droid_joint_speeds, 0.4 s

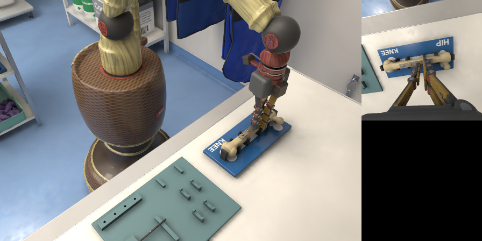R joints 15 18 22 76 0 64 10, 646 -163 77, 0 0 -100, 43 90 0, 6. Torso joints 46. Base. Camera 757 -825 730, -34 61 -72, 88 48 0

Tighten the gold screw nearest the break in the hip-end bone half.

[0.00, -0.01, 0.01, 0.01, -0.02, -0.01, 0.36, 1.00, 0.000, 0.000, 0.000, 0.000]
